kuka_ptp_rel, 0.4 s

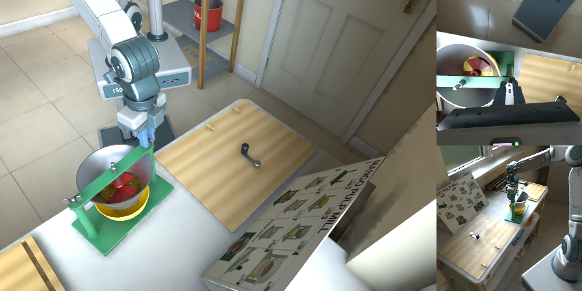R joints 44 36 56 99 147 -64 165, 564 -40 193, 0 0 -100, -61 79 0, 14. Torso joints 480. Base. Camera 1032 -101 724, -57 32 -76, 39 92 9

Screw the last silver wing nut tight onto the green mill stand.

PTP_REL {A1 0.14, A2 -0.05, A3 0.07, A4 0.13, A5 0.05, A6 0.16, A7 -0.03}
GRIP(43.7)
